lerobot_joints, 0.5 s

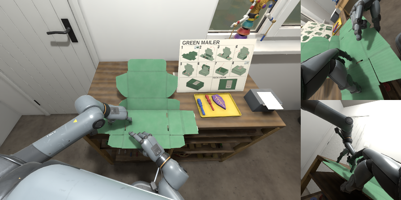R joints -20 17 -55 101 -27 16 31, 322 140 806, 34 74 -58, 43 43 79, 52, tips 18 -1 124, 28 92 125, 6 44 74, -13 40 67. L joints -21 51 -13 135 44 -58 -30, 398 252 805, 16 18 -97, -51 85 8, 57, tips 17 3 123, 28 -96 125, 6 -44 75, -13 -40 67. Torso joints 653. Base. Head 15 52. Camera 120 18 1401, 60 16 -79, 26 -97 0
{"right_j1.pos": -19.5, "right_j2.pos": 17.3, "right_j3.pos": -55.0, "right_j4.pos": 101.0, "right_j5.pos": -26.8, "right_j6.pos": 16.1, "right_j7.pos": 30.9, "right_grip.pos": 54, "right_thumb_x.pos": 17.5, "right_thumb_y.pos": -0.7, "right_thumb_z.pos": 123.6, "right_index_x.pos": 27.7, "right_index_y.pos": 91.9, "right_index_z.pos": 125.1, "right_middle_x.pos": 5.6, "right_middle_y.pos": 43.9, "right_middle_z.pos": 74.3, "right_ring_x.pos": -13.1, "right_ring_y.pos": 40.3, "right_ring_z.pos": 66.9, "left_j1.pos": -21.0, "left_j2.pos": 51.3, "left_j3.pos": -13.3, "left_j4.pos": 134.6, "left_j5.pos": 44.3, "left_j6.pos": -58.0, "left_j7.pos": -30.3, "left_grip.pos": 59, "left_thumb_x.pos": 16.8, "left_thumb_y.pos": 3.2, "left_thumb_z.pos": 123.5, "left_index_x.pos": 28.1, "left_index_y.pos": -96.1, "left_index_z.pos": 124.8, "left_middle_x.pos": 5.6, "left_middle_y.pos": -43.9, "left_middle_z.pos": 74.8, "left_ring_x.pos": -13.1, "left_ring_y.pos": -40.4, "left_ring_z.pos": 66.6, "t1.pos": 652.9, "forward.pos": 0.0, "left.pos": 0.0, "turn_left.pos": 0.0, "pan.pos": 15.0, "tilt.pos": 52.0}

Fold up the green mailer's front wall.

{"right_j1.pos": -23.7, "right_j2.pos": 12.0, "right_j3.pos": -57.1, "right_j4.pos": 111.4, "right_j5.pos": -29.3, "right_j6.pos": -12.7, "right_j7.pos": 34.8, "right_grip.pos": 44, "right_thumb_x.pos": 17.2, "right_thumb_y.pos": -0.3, "right_thumb_z.pos": 123.5, "right_index_x.pos": 27.7, "right_index_y.pos": 92.6, "right_index_z.pos": 125.0, "right_middle_x.pos": 5.6, "right_middle_y.pos": 43.9, "right_middle_z.pos": 75.4, "right_ring_x.pos": -13.1, "right_ring_y.pos": 40.0, "right_ring_z.pos": 66.5, "left_j1.pos": -19.7, "left_j2.pos": 51.0, "left_j3.pos": -15.4, "left_j4.pos": 133.1, "left_j5.pos": 41.9, "left_j6.pos": -59.4, "left_j7.pos": -29.3, "left_grip.pos": 60, "left_thumb_x.pos": 16.9, "left_thumb_y.pos": 3.3, "left_thumb_z.pos": 123.5, "left_index_x.pos": 28.1, "left_index_y.pos": -97.7, "left_index_z.pos": 125.1, "left_middle_x.pos": 5.6, "left_middle_y.pos": -44.0, "left_middle_z.pos": 74.9, "left_ring_x.pos": -13.1, "left_ring_y.pos": -40.4, "left_ring_z.pos": 66.4, "t1.pos": 652.2, "forward.pos": -0.1, "left.pos": 0.0, "turn_left.pos": 0.0, "pan.pos": 15.1, "tilt.pos": 52.0}
